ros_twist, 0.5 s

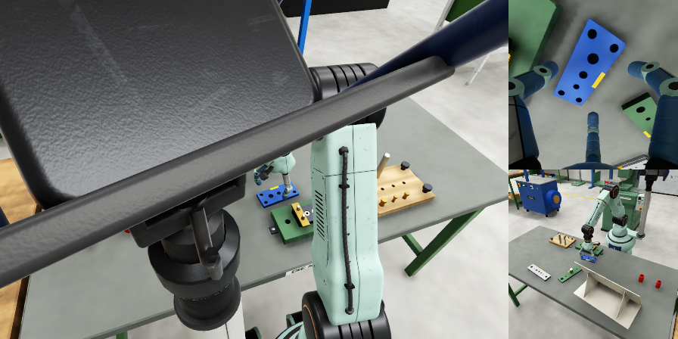R 426 -85 50, 1 0 -100, 99 11 1, 95, tips 0 -56 147, 48 28 147, -48 28 147. Base. Camera -119 211 759, 64 -25 -73, -33 -94 3

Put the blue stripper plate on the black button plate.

twist: {linear: {x: -0.003, y: -0.005, z: -0.054}, angular: {x: 0.00, y: 0.00, z: -0.02}}
gripper: {position: 0.084}
thumb: {thumb_x: 0.000, thumb_y: 0.014, thumb_z: 0.000}
index: {index_x: -0.017, index_y: -0.011, index_z: 0.000}
middle: {middle_x: 0.017, middle_y: -0.010, middle_z: 0.000}
cmd_vel: {linear: {x: 0.000, y: 0.000}, angular: {z: 0.000}}
